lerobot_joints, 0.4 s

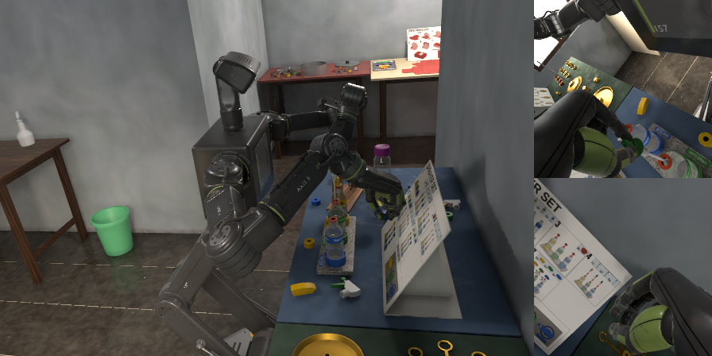R joints 83 73 -53 121 79 -81 34, 449 -290 1112, 10 2 -99, 97 21 10, 4, tips 15 37 125, 24 56 125, 6 56 125, -10 40 66, -21 40 60. L joints 82 35 -55 116 119 -85 -31, 309 44 1096, -2 -6 -100, 44 90 -6, 0, tips 16 -36 124, 17 -55 126, 7 -45 62, -10 -42 56, -22 -42 51. Torso joints 407. Base. Camera 408 -1219 1642, -22 89 -41, 98 19 -11
{"right_j1.pos": 82.6, "right_j2.pos": 73.2, "right_j3.pos": -53.5, "right_j4.pos": 121.2, "right_j5.pos": 78.6, "right_j6.pos": -81.0, "right_j7.pos": 34.3, "right_grip.pos": 4, "right_thumb_x.pos": 15.3, "right_thumb_y.pos": 37.5, "right_thumb_z.pos": 124.8, "right_index_x.pos": 24.2, "right_index_y.pos": 56.5, "right_index_z.pos": 125.2, "right_middle_x.pos": 6.2, "right_middle_y.pos": 55.9, "right_middle_z.pos": 125.1, "right_ring_x.pos": -9.7, "right_ring_y.pos": 40.3, "right_ring_z.pos": 65.8, "right_little_x.pos": -21.3, "right_little_y.pos": 39.5, "right_little_z.pos": 59.7, "left_j1.pos": 81.7, "left_j2.pos": 35.3, "left_j3.pos": -55.4, "left_j4.pos": 115.5, "left_j5.pos": 119.3, "left_j6.pos": -85.3, "left_j7.pos": -31.3, "left_grip.pos": 0, "left_thumb_x.pos": 16.4, "left_thumb_y.pos": -36.1, "left_thumb_z.pos": 124.2, "left_index_x.pos": 17.5, "left_index_y.pos": -54.6, "left_index_z.pos": 125.9, "left_middle_x.pos": 6.8, "left_middle_y.pos": -45.0, "left_middle_z.pos": 62.5, "left_ring_x.pos": -9.8, "left_ring_y.pos": -42.5, "left_ring_z.pos": 56.0, "left_little_x.pos": -22.1, "left_little_y.pos": -41.8, "left_little_z.pos": 50.8, "t1.pos": 406.9, "forward.pos": 0.0, "left.pos": 0.0, "turn_left.pos": 0.0}

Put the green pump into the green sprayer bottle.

{"right_j1.pos": 82.6, "right_j2.pos": 73.2, "right_j3.pos": -53.5, "right_j4.pos": 121.2, "right_j5.pos": 78.6, "right_j6.pos": -81.0, "right_j7.pos": 34.3, "right_grip.pos": 4, "right_thumb_x.pos": 15.2, "right_thumb_y.pos": 37.7, "right_thumb_z.pos": 124.8, "right_index_x.pos": 24.2, "right_index_y.pos": 56.3, "right_index_z.pos": 125.1, "right_middle_x.pos": 6.5, "right_middle_y.pos": 55.5, "right_middle_z.pos": 125.7, "right_ring_x.pos": -9.7, "right_ring_y.pos": 40.3, "right_ring_z.pos": 65.4, "right_little_x.pos": -21.1, "right_little_y.pos": 39.5, "right_little_z.pos": 59.7, "left_j1.pos": 75.2, "left_j2.pos": 37.9, "left_j3.pos": -59.3, "left_j4.pos": 118.9, "left_j5.pos": 113.5, "left_j6.pos": -81.0, "left_j7.pos": -35.3, "left_grip.pos": 0, "left_thumb_x.pos": 19.0, "left_thumb_y.pos": -51.1, "left_thumb_z.pos": 119.1, "left_index_x.pos": 19.1, "left_index_y.pos": -38.9, "left_index_z.pos": 119.5, "left_middle_x.pos": 6.8, "left_middle_y.pos": -45.0, "left_middle_z.pos": 62.4, "left_ring_x.pos": -9.9, "left_ring_y.pos": -42.6, "left_ring_z.pos": 55.9, "left_little_x.pos": -21.5, "left_little_y.pos": -41.0, "left_little_z.pos": 51.4, "t1.pos": 407.1, "forward.pos": 0.0, "left.pos": 0.0, "turn_left.pos": 0.0}
